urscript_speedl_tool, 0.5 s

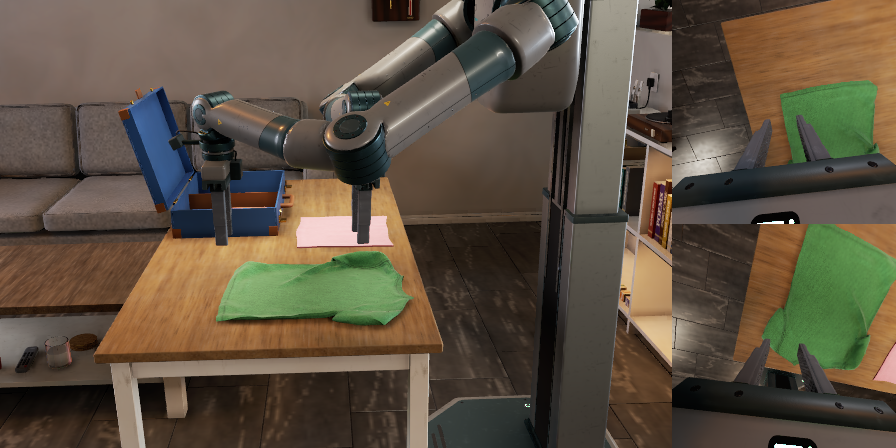R 38 502 1449, -3 100 9, -16 -9 98, 50. L -244 499 1444, -1 100 5, 2 -5 100, 45. Base. Camera 701, -1 32 95, 100 2 0

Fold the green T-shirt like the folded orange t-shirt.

speedl(in_tool([0.001, -0.038, -0.004, -0.01, -0.04, 0.13]), a=5) # right
rq_move(156) # right
speedl(in_tool([0.004, -0.001, -0.001, -0.02, -0.01, -0.04]), a=5) # left
rq_move(166) # left
set_base([0.000, 0.000, 0.000])
